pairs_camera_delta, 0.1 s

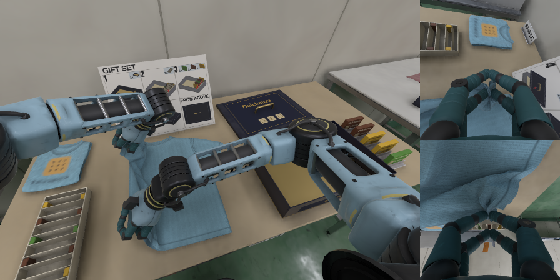R -210 221 455, -64 66 40, 29 69 -66, 0, tips 18 -11 128, 19 5 126, -19 5 127, -19 -5 127. L -282 6 566, -70 41 59, -11 -87 48, 0, tips 19 3 130, 19 -5 132, -19 -9 128, -19 8 128. Base. Head -17 46. Camera 554, 0 -69 -72

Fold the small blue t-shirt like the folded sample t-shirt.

R: position x=-1 y=+2 z=+0 thumb thumb_x=+0 thumb_y=+23 thumb_z=-13 index index_x=+0 index_y=-30 index_z=-22 middle middle_x=+0 middle_y=-30 middle_z=-23 ring ring_x=+0 ring_y=+30 ring_z=-23 | L: position x=-3 y=+3 z=+1 thumb thumb_x=+0 thumb_y=-29 thumb_z=-21 index index_x=+0 index_y=+43 index_z=-39 middle middle_x=+0 middle_y=+35 middle_z=-27 ring ring_x=+0 ring_y=-35 ring_z=-27 | base forward=+0 left=+0 turn_left=+0.0
